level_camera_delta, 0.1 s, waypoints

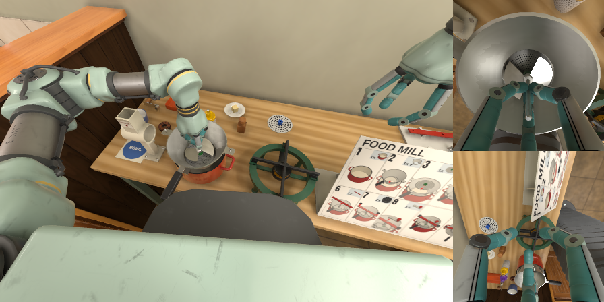R 350 252 271, 0 100 0, -63 0 -78, 43, tips 0 -30 147, 25 14 147, -26 15 147. L -103 458 334, 0 100 0, 63 0 77, 3, tips 0 9 146, 8 -5 146, -8 -5 146. Base. Head 4 57. Camera 598, 0 84 54, 100 0 0

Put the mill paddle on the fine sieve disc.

R501501499500499499499t500501500i500500500m501500500 L500503500500500500497t500496498i495502497m506503497 B500500500
